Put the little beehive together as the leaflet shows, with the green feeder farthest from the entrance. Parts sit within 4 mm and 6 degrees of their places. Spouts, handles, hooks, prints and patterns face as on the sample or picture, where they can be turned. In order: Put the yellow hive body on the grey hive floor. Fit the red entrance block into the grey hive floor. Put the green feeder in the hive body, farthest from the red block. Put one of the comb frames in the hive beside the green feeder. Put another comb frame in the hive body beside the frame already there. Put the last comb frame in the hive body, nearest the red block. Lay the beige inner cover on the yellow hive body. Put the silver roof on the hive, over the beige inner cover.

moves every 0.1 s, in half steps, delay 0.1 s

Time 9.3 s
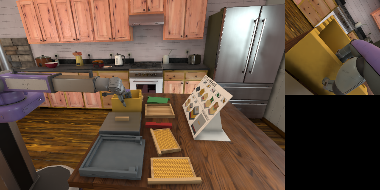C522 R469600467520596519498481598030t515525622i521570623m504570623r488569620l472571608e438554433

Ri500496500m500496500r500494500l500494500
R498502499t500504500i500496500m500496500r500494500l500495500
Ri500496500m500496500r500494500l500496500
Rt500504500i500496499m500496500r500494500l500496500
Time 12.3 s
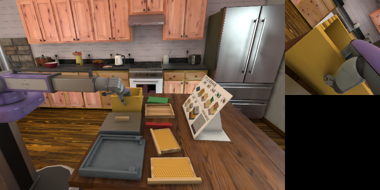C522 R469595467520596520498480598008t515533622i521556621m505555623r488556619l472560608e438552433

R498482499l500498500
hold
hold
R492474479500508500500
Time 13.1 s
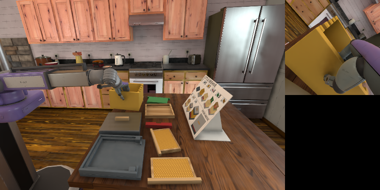C522 R467583459521596518509480597008t515533622i521556621m505555622r488555619l472558608e432542427

R472462415496540502500
R472474415499542502500
R473482418498542499500
R473490418498542499500
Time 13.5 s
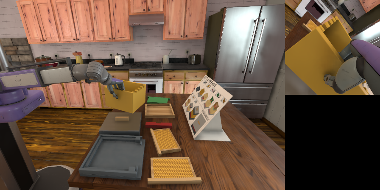C522 R462575442523597509536483591008t516533622i521556621m505555622r488555619l473558608e419534417

R474494416498542499500r500498499l501499500
R474500416498542499500
R474504419498540496500
R474508416498542496500
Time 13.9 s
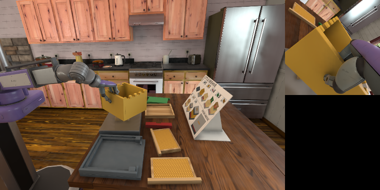C522 R457574425525597501562483577008t516533622i521556621m505555622r488555619l473558608e406533410

R474510416500542496500
R473512418500542496500
R473514418499540495500
R473516418498540492500
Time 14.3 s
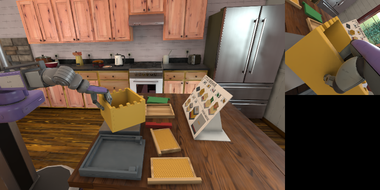C522 R452577408526596493581482556008t516533622i521556621m505555622r488555619l473558608e395536403

R474520419498540492500
R475524422500542493500
R477524425500542493500
R480526436498540492500
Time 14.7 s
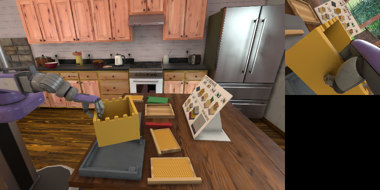C522 R447581391527595485593478531008t516533622i521556621m505555622r488555619l473558608e386541399

R483528447498536492500
R488524462498530492500
R492520474499524495500
R497512489498514496500
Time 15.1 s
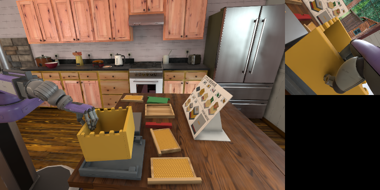C522 R443587379527594478596474507008t516533622i521556621m505555622r488555619l473558608e381547398

R498504499
hold
Rt501521492m500495498l499500500
hold
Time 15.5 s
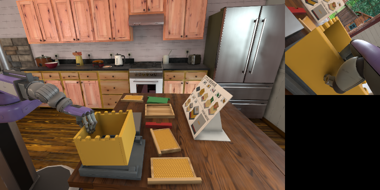C522 R443588377527593476596473501008t516533622i521556621m505555622r488555619l473558608e381549399

hold
hold
R499498502
hold
hold
R500498500
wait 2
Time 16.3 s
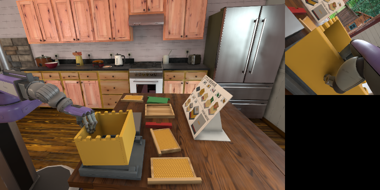C522 R443589378527593476596473501008t516533622i521556621m505555623r488555619l472558608e381549399

R497500501
R496504500t500521491l501499500
R495508501498500499500
R495508501
R497508501
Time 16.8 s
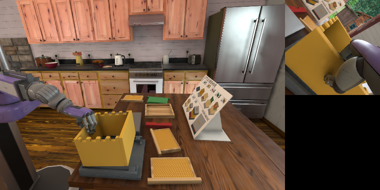C522 R443590378527593475596473501008t515533622i521556621m504555623r488555619l473558608e381550399

R498508499
R496506500
R495504501500498500500
R499500502500500504500
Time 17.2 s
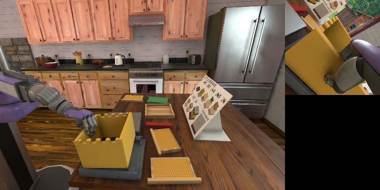C522 R442592378527593475596473501008t515533622i521556621m504555623r488555619l473558608e380552399

R505500499501500510500
R508498498501500510500
R508500498502500508500
R506502501500500507500
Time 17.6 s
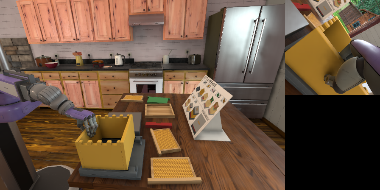C522 R443593377521595476598478502008t515533622i521556621m504555623r488555619l473558608e383550398

R506502501
hold
R500500500
hold
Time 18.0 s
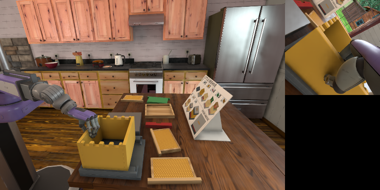C522 R444593377518595476598482502008t515533622i521556621m504555623r488555619l473558608e386550398

hold
R500498500
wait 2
R497498501
hold
R500498500
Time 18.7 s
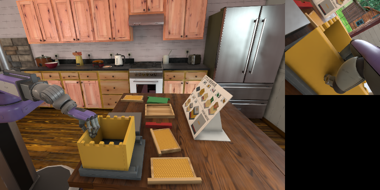C522 R444593377518595476598482502008t515533622i521556621m504555623r488555619l473558608e386550398

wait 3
Rt501521492m500494497l499499500
R497498501500500500500t500511497i500495499m500497499r500499500
Rt500500499i500501500m501500500r500501500l501500500
Rt500499500m500501500l501501500
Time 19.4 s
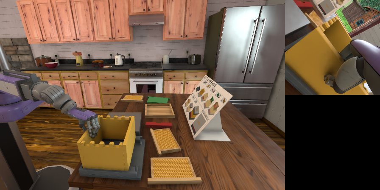C522 R444593377518595476598482502008t515533622i521556621m504555623r488555619l472558608e386550398

Rm500501500r500501500l500501500
R500500500t500500499i500502500m500501500r500501500l500502500
Ri500503501m500502500r500502500l500502500
Rt500499500i500504501l500502500
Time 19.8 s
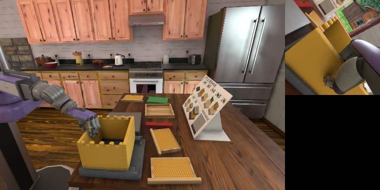C522 R444593377518595476598482502012t515530622i521558622m505556623r488556619l473559608e386550398

Ri500501499
R500490500t500498500i500501499m500502500r500502500l500502500
R500476500t500496500i500506500m500508500r500508500l500507500
R499458502t500495500i500510501m500511500r500508500l500510500
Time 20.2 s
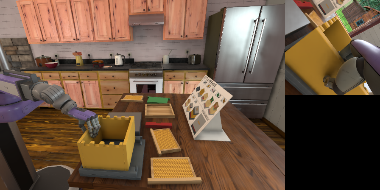C522 R444593377518595476598482502015t515529622i521560622m505558623r488558619l473561608e386549398

R499440502i500509501m500510500r500509500l500510500
R497428501r500507500
R498424499
R498440499i500500501l499500500
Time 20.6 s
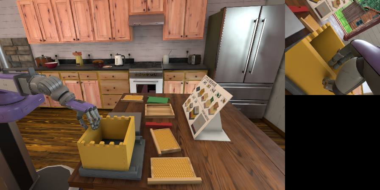C522 R444582378518595476598482502030t515525622i521570623m505569623r487568619l473572608e386541398

R498468499i500499500
Rt500501500i500499500m499500500
hold
hold
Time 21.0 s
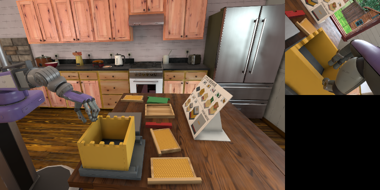C522 R444574377518595476598482502030t515525622i521570623m504570623r487571619l472572608e386534398

Ri500501500
Rt500496501i500506500m500497499r500499500
Rt500486503i498516500m501488495r500489496l501496500
R499498502t500476502i496526498m502474479r501477487l505480495
Rt500473500i495527496m502475474r503466471l508466481
Rt500477498i496519496m502480472r503473467l508466466
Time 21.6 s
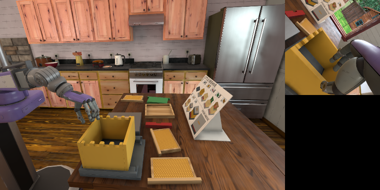C522 R444574377518595476598482502043t515513624i520584623m504558617r487560615l474566608e386534398

Rm501490482r503484476l505480471
Rm500494490l503493482
Rm500497495
Rm500499498r500498494l501499495
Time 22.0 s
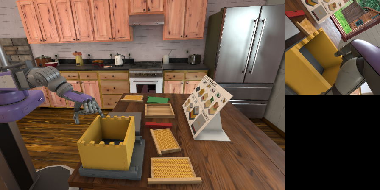C522 R444574377518595476598482502064t515491622i516603619m506537589r491533584l481533576e386534398

B506499500
Rr500499497l501500498 B516497500
Rr500500498l501500499 B527495500
Rr500500499 B537493500
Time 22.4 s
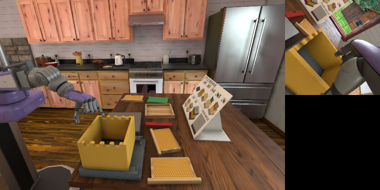C522 R446574377518595476598482502064t515490622i516603619m506536587r491531579l482532571e389534398

B546491500
B552489500
B557488500
B560488500
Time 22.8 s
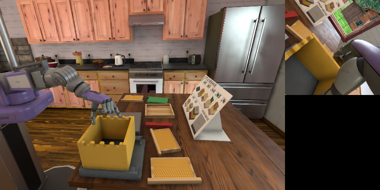C522 R465574376518595476598482502064t515490622i516603619m506536587r491531578l482532570e408534396

B559488500
B558488500
B555489500
B548491500
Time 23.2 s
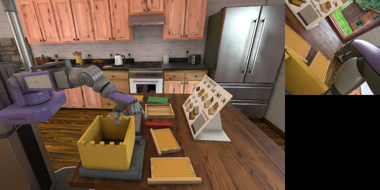C522 R491574373518595476598482502064t515490622i516603619m506536587r491531578l482532570e433534393

B540492500
B530494500
B519496500
hold
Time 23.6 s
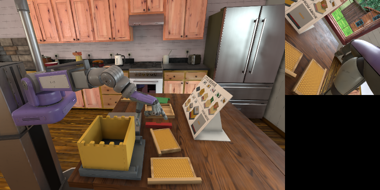C522 R509575371518595476598482502064t515490622i516603619m506536587r491531578l482532570e451534392

hold
hold
R504508516497490501500t500503500i500497501 B501500500
R510520534496478500500t500507500i500494502
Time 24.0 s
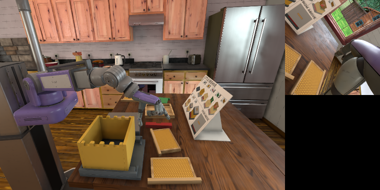C522 R511574371518595476598482502064t515490622i516603619m506536587r491531578l482532570e453534391

R513528552495470501500t500510500i499491503
R512530561493464500500t500511500i499490503
R512532566493460500500t500511500i499489502
R512534566493460500500t500511500i500489502
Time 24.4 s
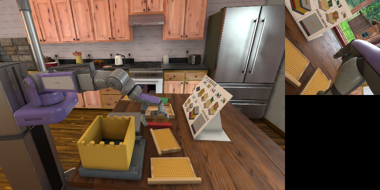C522 R514579380522595476596483521051t515500622i515594621m506536587r491531578l482532570e455538395

R514532565493460500500t500510500i500489501
R514534565494460499500t500508500i500494501
R514534565494458499500t500506500i500496500
R513534564493460500500t500505500i500495500
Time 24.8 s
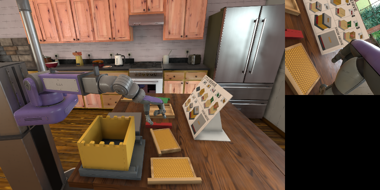C522 R517586394529593477586485548033t515512622i515582623m506536587r491531578l482532570e458544399

R513534564493460500500t500504500i500496500
R513534564493460500500t500498499i500497500m500500499
R512534561495460501500t501505498i501489499m500499497r500499497l501500498
R514534562495458501500t500498500i500499500m501500500r500500499l500500501
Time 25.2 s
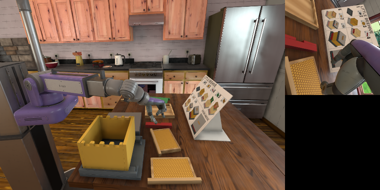C522 R520593407534592481570489571026t515517622i515578623m506536587r491531578l482532570e462550404

R514532558493458500500t500501500m500500501l500500501
R512534557493460500500
R511534551493460500500t500501500
R510534548493460500500
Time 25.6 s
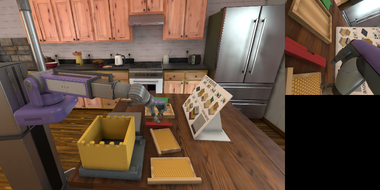C522 R523601419539591486547493588024t515517622i515576623m506536587r491531578l482532570e470555408

R508532540493462500500
R506530532496464500500
R504524524496470500500
R502518513497476501500
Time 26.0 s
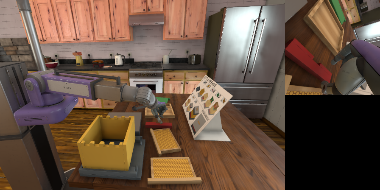C522 R525608428542591493521498598024t515517622i515577623m506536587r491531578l482532570e478559411

R500508507497486501500
R499502502
hold
hold
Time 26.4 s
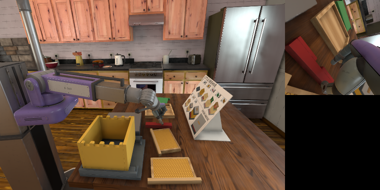C522 R526610430542591496510500600024t515517622i515577623m506536587r491531578l482532570e481561411

hold
hold
R499498497
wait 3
R498518499
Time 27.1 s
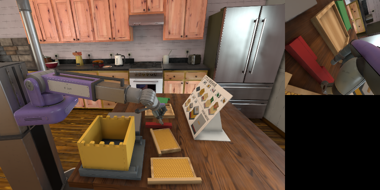C522 R526610430542591496510500600024t515517622i515577623m506536587r491531578l482532570e481561411

R498536499t500501500i500498500
R500536500t500505500i500495500
R500524500t500508500i500492500
R498512499t500511500i500490499
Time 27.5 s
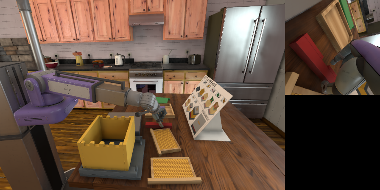C522 R526616430542591496510500600022t515519622i516575623m506536587r491531578l482532570e481566411

Rt500510500i500494500
Rt500503500i500495499
Rt501503498i501494499m500500499l501500500
Rt501509496i502486497m500498496r500499496l501500497
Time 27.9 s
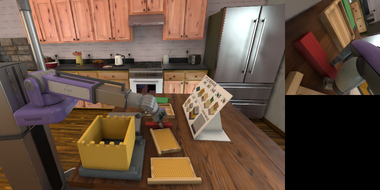C522 R526617430542591496510500600011t515526622i515569623m506536587r491531578l482532570e481567411

Rt502517494i503482496l502499496
Rm500498496r500499496
Rm501498496r500499496l502500496
Rm501498496r500499496l502500496
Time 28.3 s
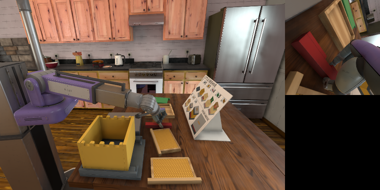C522 R526617430542591496510500600010t515526621i516566623m506534583r492530575l483531567e481567411

Ri501484496m500499496r500499496
Rm500499496r500499496l501499496
R500490500500502500500m500499496r500499496l500499496
R502476501500506500500m500499496r500499496
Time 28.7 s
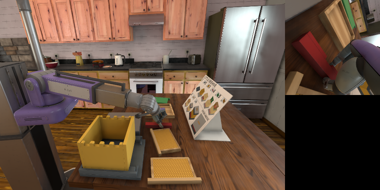C522 R526617430542591496510500600009t515526621i515566623m507533579r492529571l484531562e481567411

R510470503500514500500m500499496r500499496l500500498
R520474505501524498500m500499496r500500496l501501498
R533484508501532498500
R543488507500536500500m500500497r500500497l500501499
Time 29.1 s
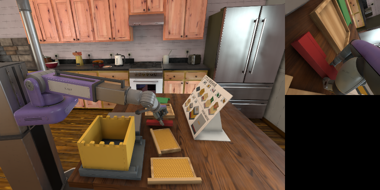C522 R528613430542591492519500598008t515526621i515566622m507532574r492528567l483530558e481563413

R550492502500538500500
R552498499501538498500m500501498r500500497
R549504497501538498500
R541508494501536498500
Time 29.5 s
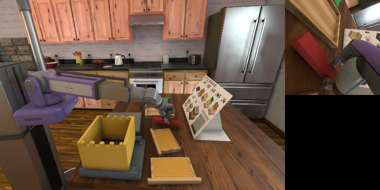C522 R538612431538591482544500590008t515526621i515566622m507532571r492528565l483531557e485563419

R529510494501532498500
R518508497501526498500
R508510498501516498500
R503518499
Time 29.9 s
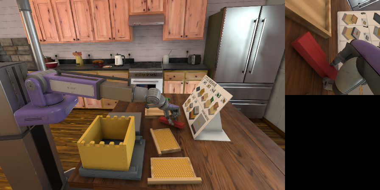C522 R544614429533591475563499578009t515526621i515566622m507532571r492528564l483531557e488565423

R498518499
hold
hold
R498498499
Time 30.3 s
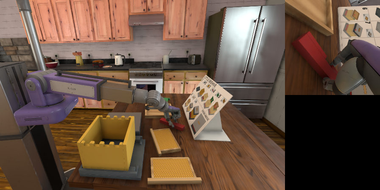C522 R545617429533591474565498576009t515526621i515566622m507532571r492528564l483531557e488567423

hold
Rt501513497i502488498m500500499
Rt500504499i500496499m500500499r500500499
R498500499t500499500i500500499m500500501r500500499
Ri500500499m500500501r499500500
Rt500499500i500501500r499500500
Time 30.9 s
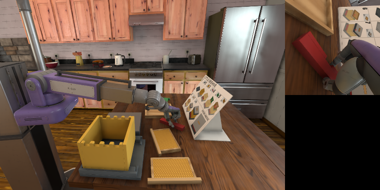C522 R545617429533591474565498576010t515525621i515568623m507532570r492528564l483531557e488568423

Rt500499500r500500499
R498494499t500497500i500503501r501500500
R498482499t500494500i500506500m500501503r500500503l500500504
R497468501i500506500m500499507r500499505
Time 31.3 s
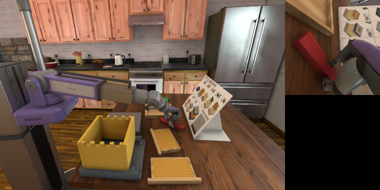C522 R545617429533591474565498576013t515523622i515570623m507532571r492528564l483531557e488567423

R491464499507500497500i500505500m499502510r499502509l500500509
R481468500516500493500t500499500i500502500m500501506r499502507
R474478501523500488500t500499500i500502500m500501504r499501504l500501508
R470486503524500487500i500502500m500501503r500501503l500501506
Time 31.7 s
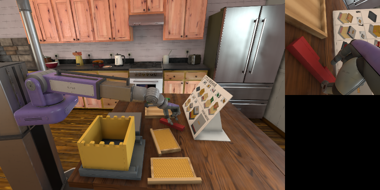C522 R543611430535591478565493576022t515518622i515576623m507533579r492530573l483531564e486563422

R474498501522498490500r500501503
R482504499519498493500m500501503
R490502497m500501503r500501501l500501502
R497500498504500498500m500501503
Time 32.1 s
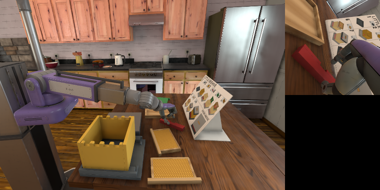C522 R539610430542591493563477574023t515518622i515578623m507534582r492531577l482532570e479567417

Rm499501503
Rm499501502
Rm500501502
R498508499499500502500m500501501
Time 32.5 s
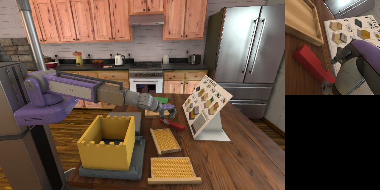C522 R539610430542590494563475573024t515518622i515578623m506535586r492532578l482532570e478567416

R498524499499498506500m500501501
R500534500t500502500i500496500
R500532500t500504500i500494500
R498520499
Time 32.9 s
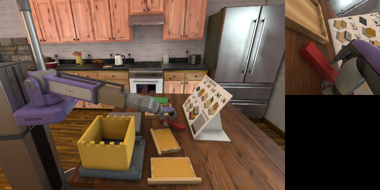C522 R539616430540591494563477574023t515518622i515576623m506536587r492532578l482532570e479570416

R498508499t500503500i500496500
Rt501502501i500497500
Rt501502501i500496500
Rt501503501
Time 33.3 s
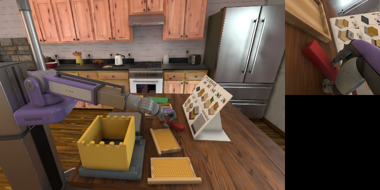C522 R539617430540591494563477574017t514522622i515571623m506536587r492532578l482532570e480572416

R500502500500500500500t501504500i500496500
Rt501505500i500496500
Rt501505500i500496500
Rt501504500i500495499
